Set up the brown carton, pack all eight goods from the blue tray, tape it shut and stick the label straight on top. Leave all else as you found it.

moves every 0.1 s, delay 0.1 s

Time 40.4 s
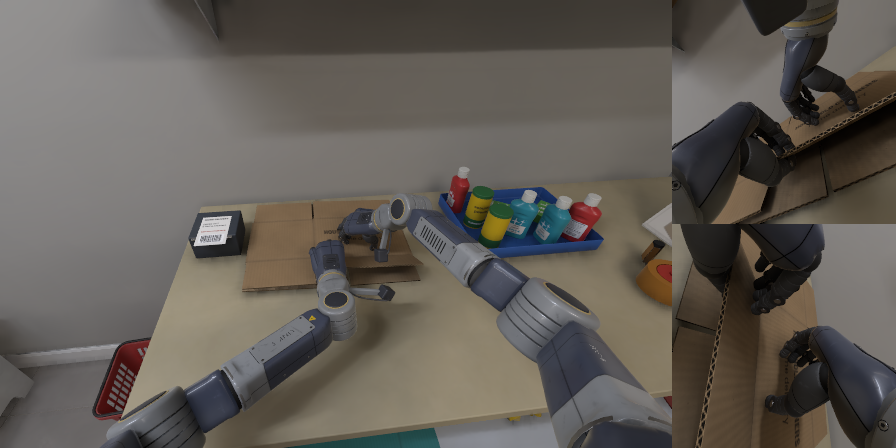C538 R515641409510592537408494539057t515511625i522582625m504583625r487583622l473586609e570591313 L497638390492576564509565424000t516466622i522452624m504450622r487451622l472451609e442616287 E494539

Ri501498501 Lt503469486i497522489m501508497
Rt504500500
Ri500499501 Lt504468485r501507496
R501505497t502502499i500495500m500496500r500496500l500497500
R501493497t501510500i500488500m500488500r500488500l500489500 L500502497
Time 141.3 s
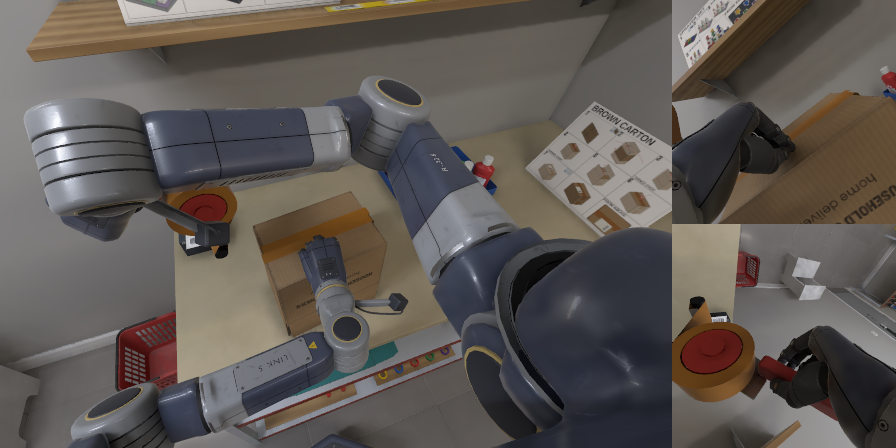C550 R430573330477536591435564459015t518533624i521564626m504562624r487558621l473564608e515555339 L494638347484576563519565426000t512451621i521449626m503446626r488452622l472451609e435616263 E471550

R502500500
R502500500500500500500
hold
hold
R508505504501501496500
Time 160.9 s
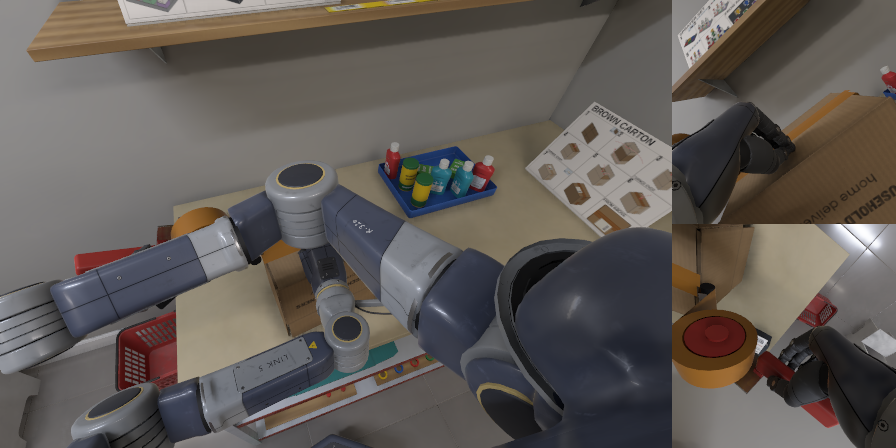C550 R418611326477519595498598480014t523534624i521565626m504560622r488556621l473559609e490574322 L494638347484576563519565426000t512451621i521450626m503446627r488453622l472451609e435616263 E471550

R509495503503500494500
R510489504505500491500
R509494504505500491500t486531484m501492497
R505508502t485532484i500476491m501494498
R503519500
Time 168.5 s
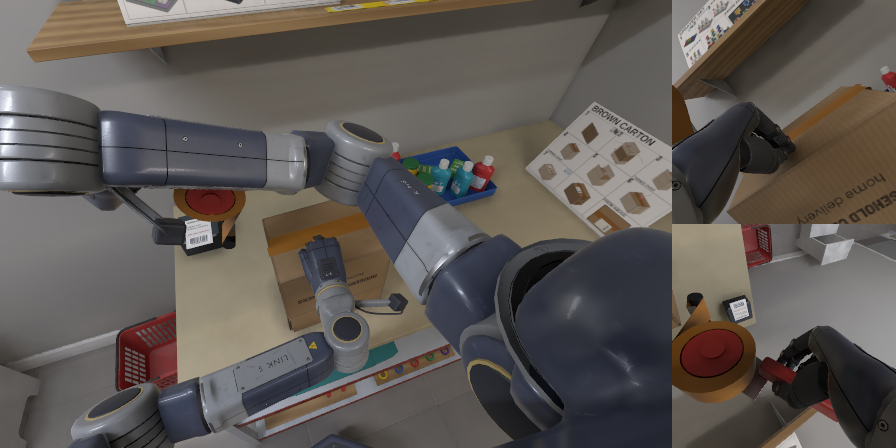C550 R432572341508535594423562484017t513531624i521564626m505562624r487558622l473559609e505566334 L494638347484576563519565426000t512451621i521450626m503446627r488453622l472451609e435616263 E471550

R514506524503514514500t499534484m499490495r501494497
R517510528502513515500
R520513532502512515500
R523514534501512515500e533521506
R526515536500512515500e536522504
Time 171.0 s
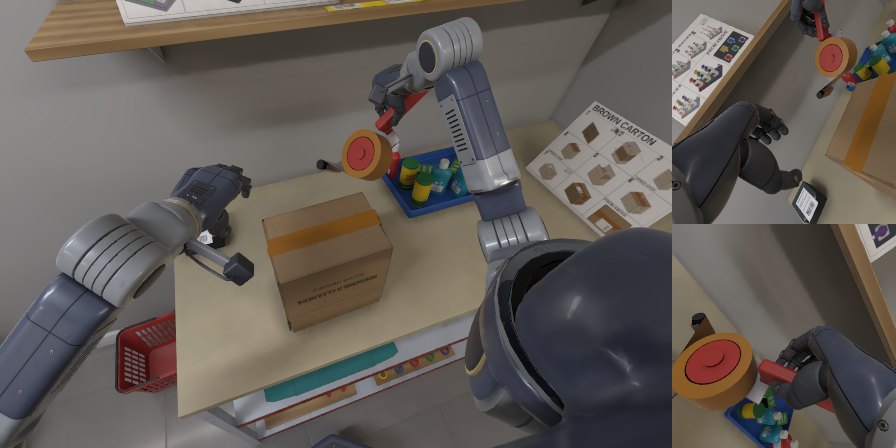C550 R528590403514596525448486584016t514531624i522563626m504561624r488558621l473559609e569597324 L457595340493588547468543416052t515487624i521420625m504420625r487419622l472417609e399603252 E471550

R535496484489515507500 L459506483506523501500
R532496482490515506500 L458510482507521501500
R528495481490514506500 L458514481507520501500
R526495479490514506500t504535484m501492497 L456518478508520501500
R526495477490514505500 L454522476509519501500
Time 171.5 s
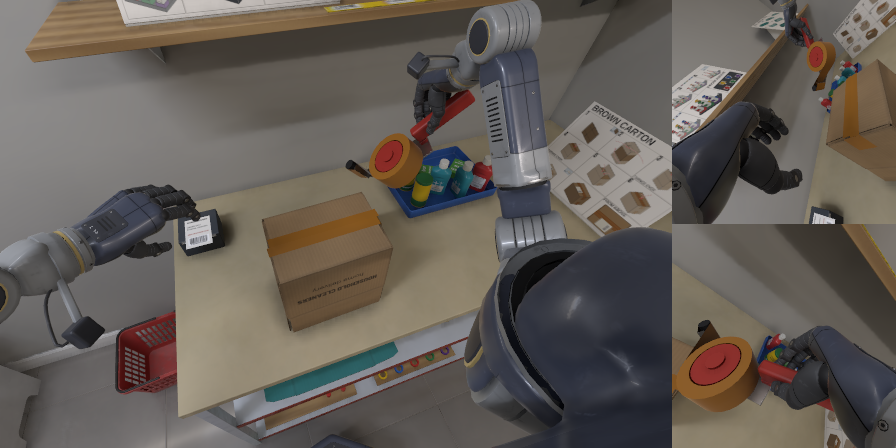C550 R548589393504600501477500597016t514531624i522563626m504561623r488558621l473559609e574596322 L433599330513581558433550445052t515487624i521420625m504420625r487419622l472417609e388604223 E471550

R520495481493511504500e509496497 L452525473510519501500
R509496490496505502500 L452529471510519502500
L452532470511518503500
R498498499500500500500 L451534470511517503500e500499499
L463527476508513502500e495494502
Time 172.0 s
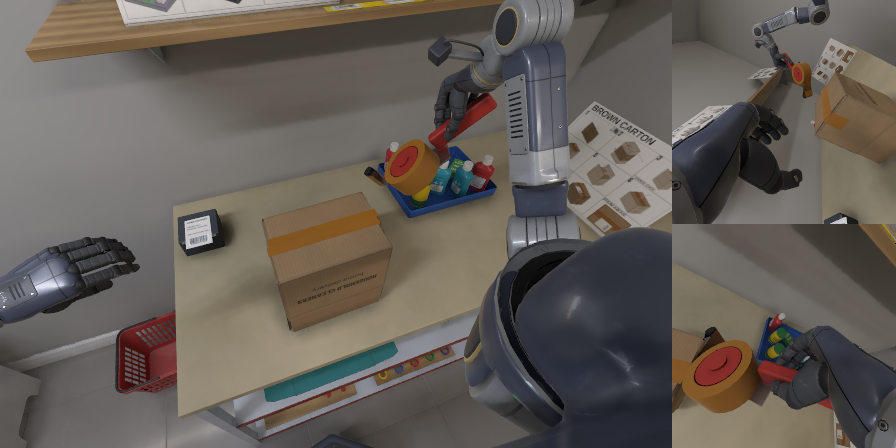C550 R554588387499600492490508599016t516531624i522563626m505561623r488557621l473559609e577594321 L407613316531568567418555482052t515487624i521420625m504420625r487419622l472417609e395612212 E471550

L483513487
hold
hold
Ri498479491
hold
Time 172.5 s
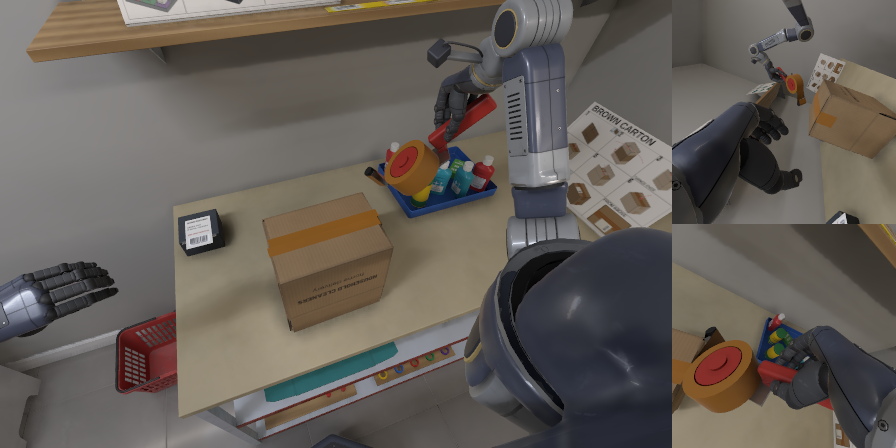C550 R554588387500600492490508599016t516531624i522563626m505561623r488557621l473559609e577595321 L400618312536565567417555492052t515487624i521420625m504420625r487419622l472417609e394611212 E471550

hold
R498497498500500501500 L501502499
Ri500478491m500492497r500496499 L501502499
L501501498
hold
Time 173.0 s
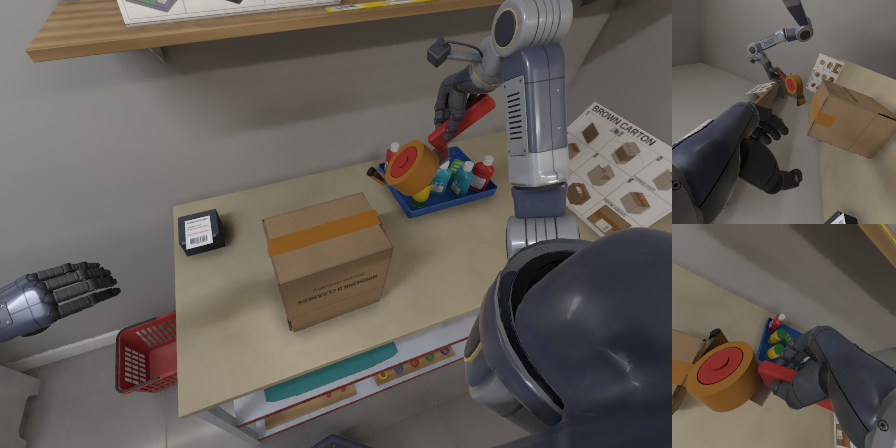C550 R554588387499600492490508599016t516531624i521563626m504560623r488557621l473559609e578595321 L401618312536565567417555491052t515487624i521420625m504420625r487419622l472417609e394611213 E471550

hold
hold
B501494496
B502481489
B504467480
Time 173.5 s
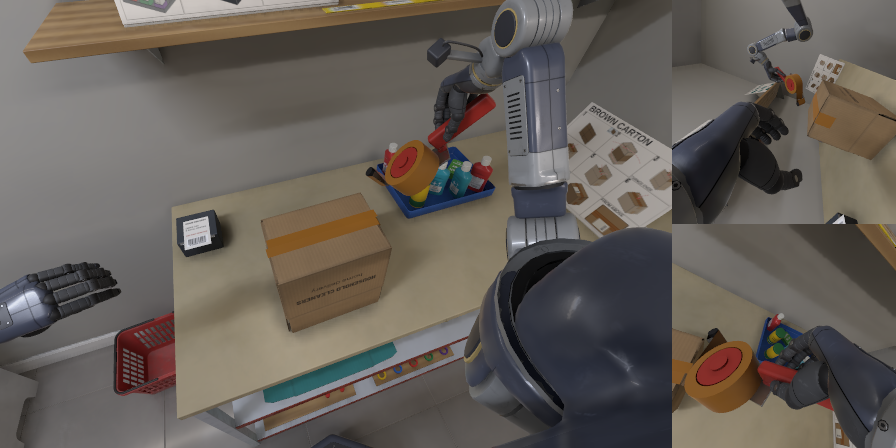C550 R554588387500600492490508599016t516531624i522563626m504560623r488557621l473559609e578595321 L401619312536565567417555492052t515487624i521420625m504420625r487419622l472417609e395611212 E471550

R508502504499500502500 B505457474
B505453471
B504455472
B504462477
B503475485
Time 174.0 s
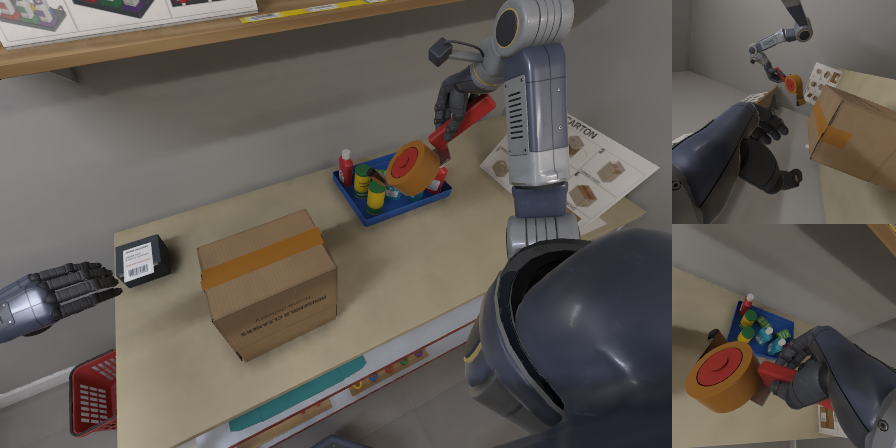C550 R554589386498600491490509599016t516531624i522563626m504560623r487557621l473559609e573594318 L400618311535566567416554491052t515487624i521420625m504420625r487419622l472417609e390611208 E471550

B501490494
hold
hold
hold
hold
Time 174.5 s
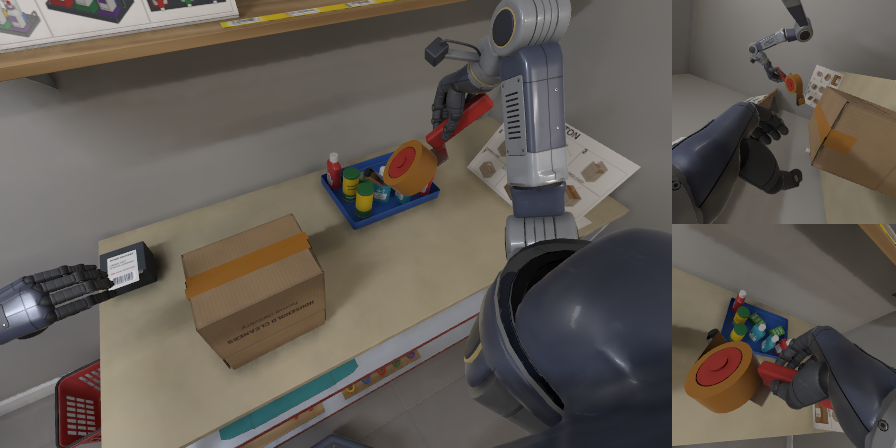C550 R553587387500600492489508599016t516531624i522563626m504560623r487557621l473559609e579595322 L400619312536565567417555491052t515487624i521420625m504420625r487419622l472417609e396611213 E471550

hold
hold
Rt503536483m500493497r501494498
hold
hold
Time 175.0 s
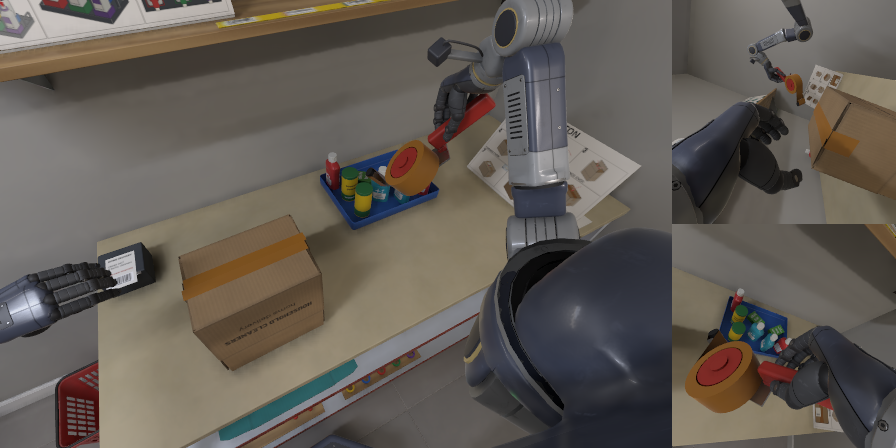C550 R554589387499600491490508599016t516531624i522563626m504560623r488557621l473559609e576595320 L400618312536565567417554491052t515487624i521420625m504420625r487419622l472417609e393611212 E471550

L499500498
R501502499e500502501 L501502499e499502502
R502507499e500507501 L502508499e499508502
R502513499e499513502 L501514499e499514501
R500517499e499518501 L500519499e499519502
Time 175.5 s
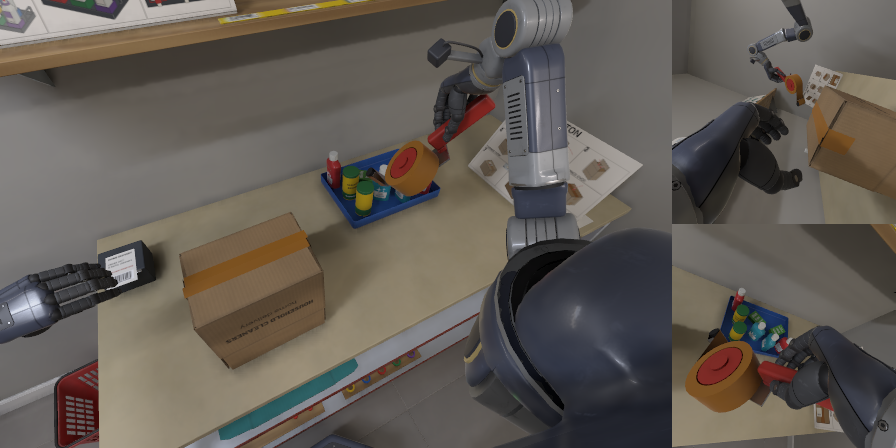C550 R554589387499600492490508599016t517531624i522563626m504560623r488557621l473559609e578595321 L401619312536565567417555491052t515487624i521420625m504420625r487419622l472417609e394611213 E471550

R499522498e499522500 L499523498e500521502
R499523498e499523499 L500525498e501522501
R500521498e499522500 L500523498e501521501
R500519498e499520501 L500521498e500520501
R500517498e499518502 L500518498e499519501
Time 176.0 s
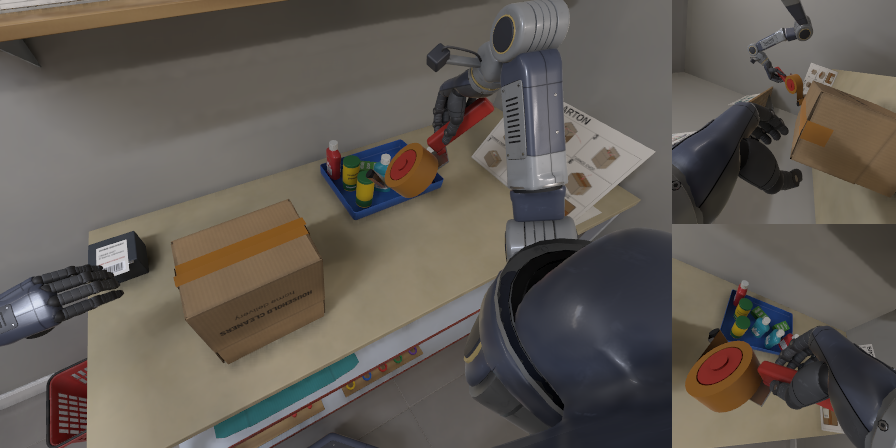C550 R554590387499600492490508599016t517531624i522563626m504560623r488557621l473559609e577595320 L401620312536565567417555491052t515487624i521420625m504420625r487419622l472417609e395611213 E471550

R500517498e499518502 L500518498e499519501
R500517498e499519501 L500519498e499519501
R500517498e500518502 L500519498e499519501
R499518498e500519501 L500520499e499520502
R500519498e499519501 L500520499e499520502
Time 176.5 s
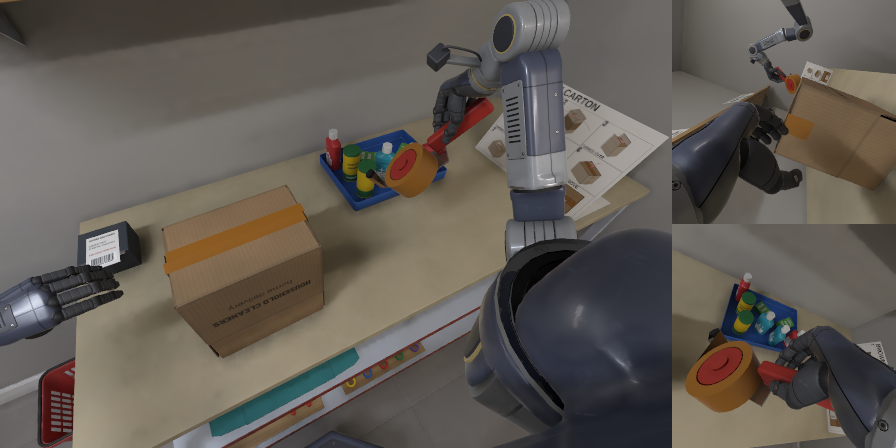C550 R554590387499600492490508599016t517531624i522563626m504560623r488557621l473559609e577595320 L401620312536565567417555491052t515487624i521420625m504420625r487419622l472417609e395610213 E471550

R500517498e499519502 L500519498e499519501
R500517498e499518502 L500519498e499519501
R500518498e500519501 L500519498e499520502
R500518499e500519501 L500519499e499520502
R500516499e499518503 L500518499e499519501
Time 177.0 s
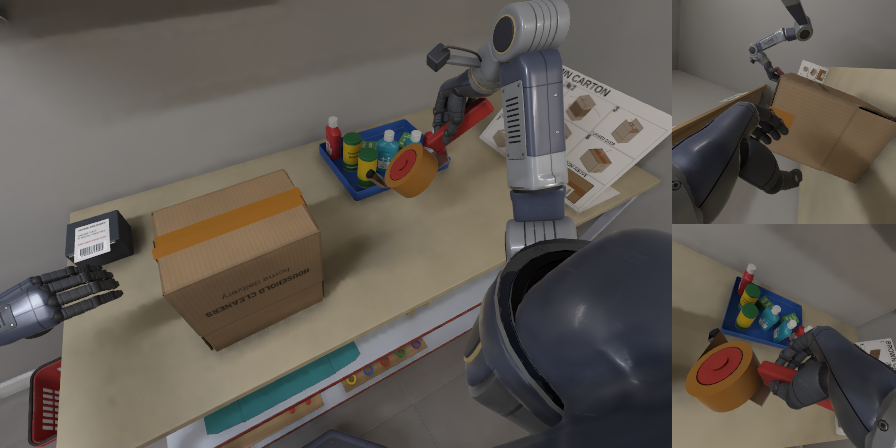C550 R554590387499600492490508599016t517531624i522563626m504560623r488557621l473559609e577595320 L401620312536565567417555491052t515487624i521420625m504420625r487419622l472417609e395610213 E471550

R500512498e499515504 L500514499e498518501
R500506498e500509503 L500508498e498512501
L500503498
R500498498 L500500498
R500499498
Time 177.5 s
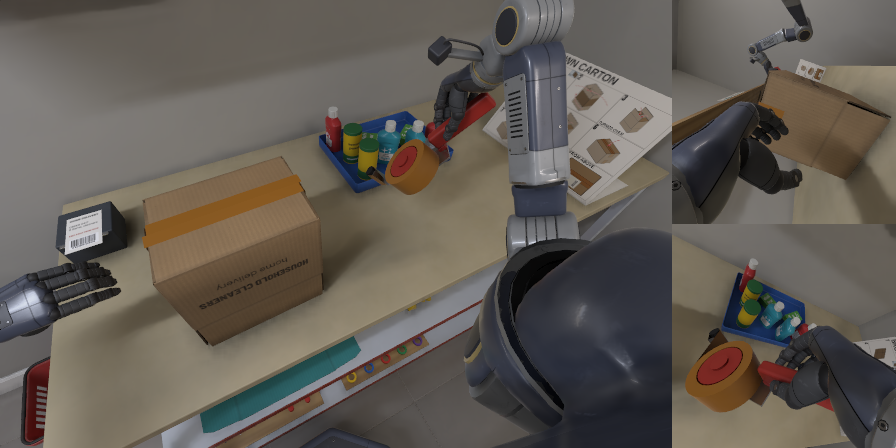C550 R554588387499600492490508599016t517531624i522563626m504560623r488557621l473559609e577594321 L401618312536565567417555491052t515487624i521420625m504420625r487419622l472417609e394611213 E471550

hold
hold
E496499
Rt501536483m500494498 E477495
E451490
E432485
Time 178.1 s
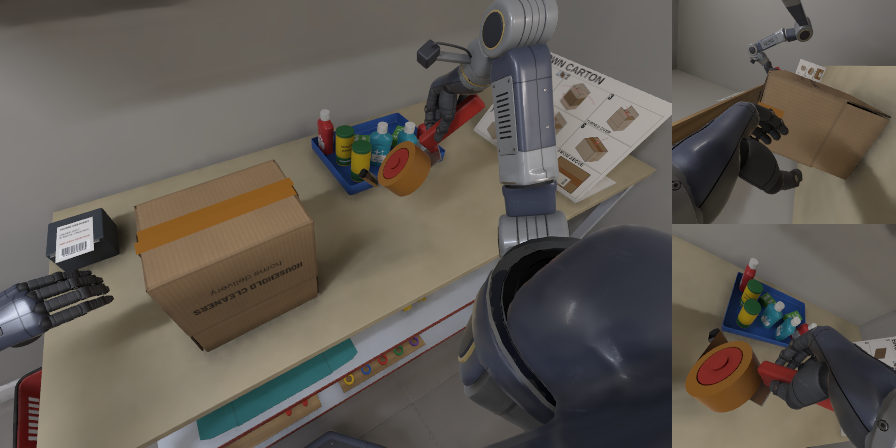C549 R546589390499600492485508598016t516531624i522563626m504560623r488557621l473559609e573595324 L397619307532565569417555487052t515487624i521420625m504420625r487419622l472417609e395611207 E468549

E432485
E453490
hold
hold
hold
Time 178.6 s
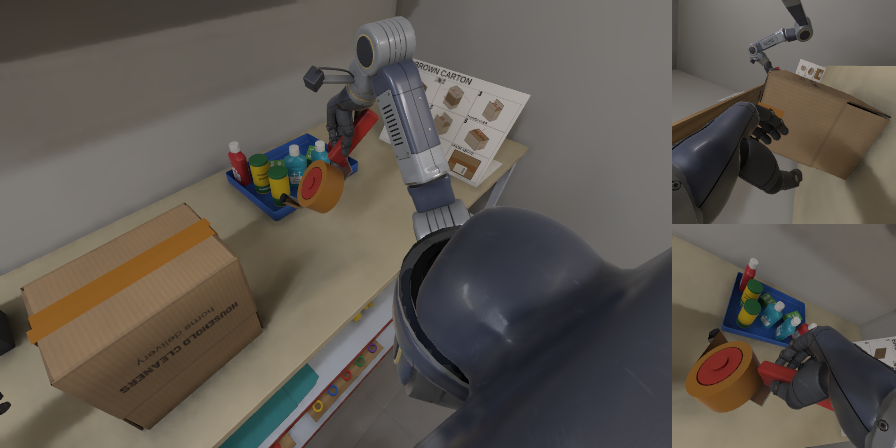C546 R502590396502600492459508591016t516531624i522563626m504560623r488557621l473559609e545596340 L380620276513565575424555465052t515487624i521420625m504420625r487419622l472417609e406612180 E452546

hold
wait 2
R490511496
R479524494499499500500
R473530493498499500500
R474529493498499500500
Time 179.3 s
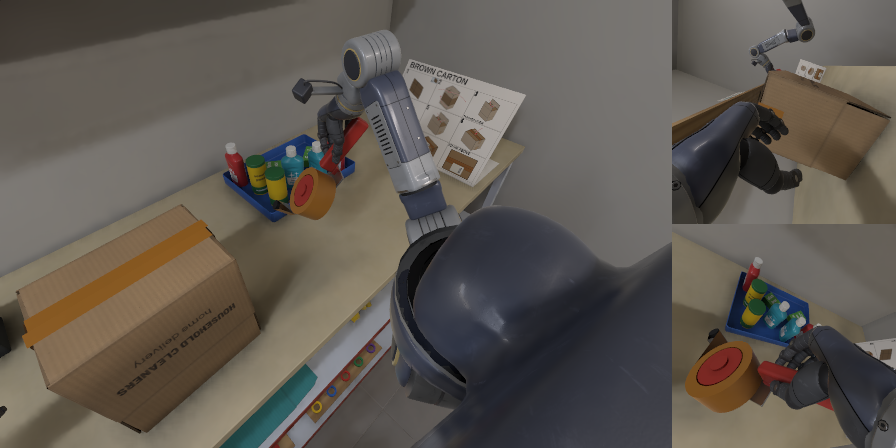C546 R496595395502600491458509590016t516531624i522563626m504560623r488557621l473559609e542600339 L380620275512565575424555465052t515487624i521420625m504420625r487419622l472417609e406612179 E452546

R475529492
R477529493499499501500
R486531495
R498533498i498477490e503517485
R515530503
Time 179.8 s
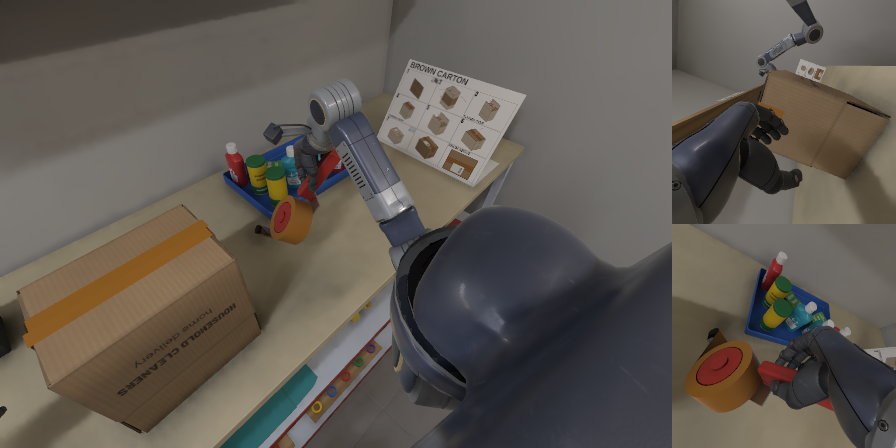C546 R484613392503599489456511589016t516531624i522563626m504560623r488557621l473559609e537609333 L380620275512565575424555465052t515487624i521420625m504420625r487419622l472417609e406612179 E452546

R529526507
R533526507
R531529506
R527532506
R524535505
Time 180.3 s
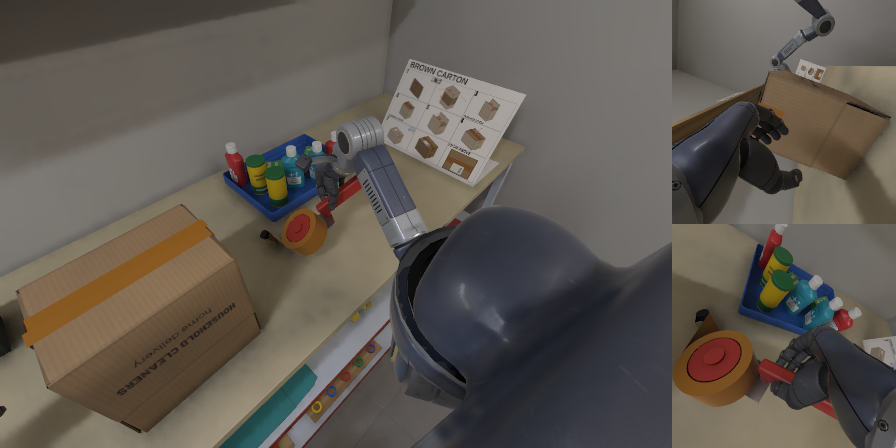C546 R497629395501599489456510589016t515530624i522562625m504560624r488557621l473559609e543617323 L380620275512565575424555465052t515487624i521420625m504420625r487419622l472417609e406612179 E452546

R520537504
R517538503e503508486
R513538502e502507487
R510534501500500498500t502528489i499484494m500496498r501496498e500506489
R506520500t500510497i500494498m500499499r500499499
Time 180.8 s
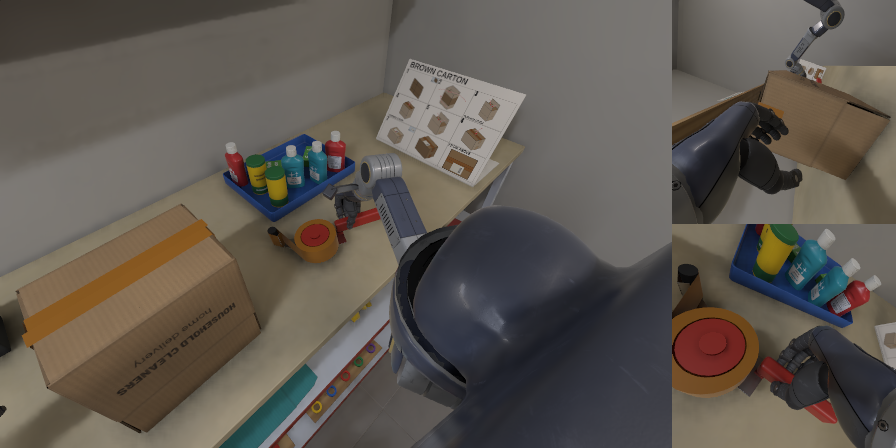C546 R507648398501599489457510589016t515530624i522562625m503560624r488557621l473559609e545623313 L380620275512565575424555465052t515487624i521420625m504420625r487419622l472417609e406612179 E452546

R502505499t500499500i500501500m500501500r500501500l500501500
R500499499t499498500i500502500m500502500r500502500l500502500
Rt499498500i500503500m500503500r500504500l500504500
Rt500497499i500504500m500504500r500505500l500505500
Rt500488499i500512500m500513501r500516500l500512501
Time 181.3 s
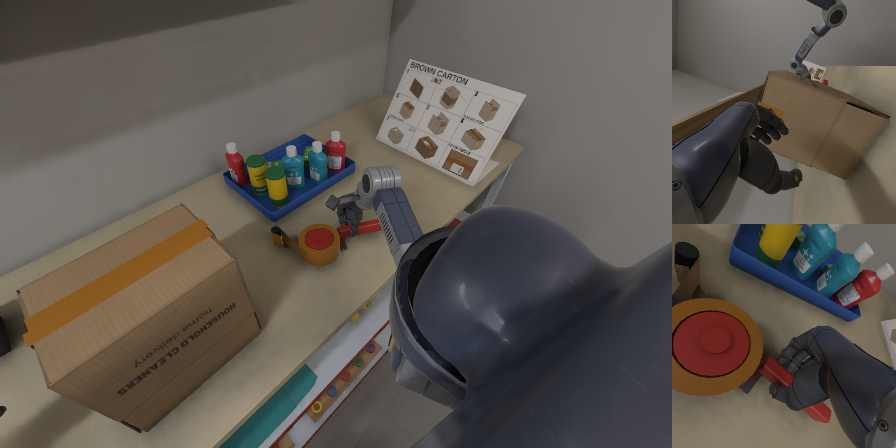C546 R509655398502599489457511589022t515527625i522565625m503562624r488559621l473561609e544624311 L380620275512565575424555465052t515487624i521420625m504420625r487419622l472417609e406612179 E452546

Rt500490500l500513501
Rt500494500i499506500r500511500l499512500
Rm501503500
hold
Rm500501500
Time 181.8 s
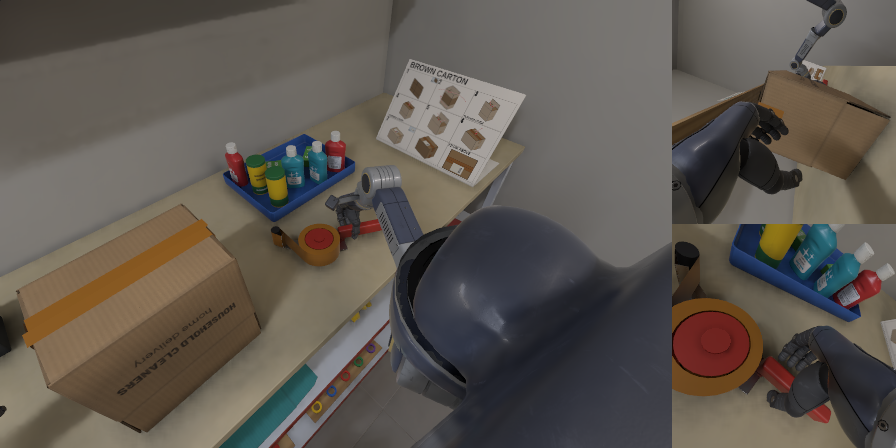C546 R509655398503599489457511589044t515517624i521576625m503575625r488576621l473578609e544624312 L380620275512565575424555465052t515487624i521420625m504420625r487419622l472417609e406612179 E452546

hold
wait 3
R502499500
hold
hold
hold
